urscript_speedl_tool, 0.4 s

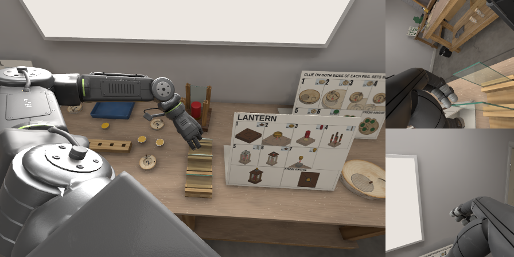R 453 -40 145, -31 62 72, 73 -33 60, 81, tips 13 -10 103, 18 89 104, 3 89 105, -11 90 102, -24 88 86. L -2 501 346, 28 95 11, -54 6 84, 22, tips 13 -22 104, 20 -57 105, 6 -57 105, -8 -34 55, -18 -33 50. Base. Head 39 51. Camera 705, 0 78 63, 100 0 0

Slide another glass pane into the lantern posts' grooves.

speedl(in_tool([0.000, 0.000, 0.000, 0.00, 0.00, 0.00]), a=5) # right
rq_move(0) # right
set_thumb([0.000, 0.000, 0.000]) # right
set_index([0.000, 0.000, 0.000]) # right
set_middle([0.000, 0.000, 0.000]) # right
set_ring([0.000, 0.000, 0.000]) # right
set_little([0.000, 0.000, 0.000]) # right
speedl(in_tool([0.053, -0.085, -0.013, 0.17, -0.09, 0.68]), a=5) # left
rq_move(183) # left
set_thumb([0.000, 0.000, 0.000]) # left
set_index([0.000, 0.000, 0.000]) # left
set_middle([0.000, 0.000, 0.000]) # left
set_ring([0.000, 0.000, 0.000]) # left
set_little([0.000, 0.000, 0.000]) # left
set_base([0.000, 0.000, 0.000])
set_head([0.00, 0.00])
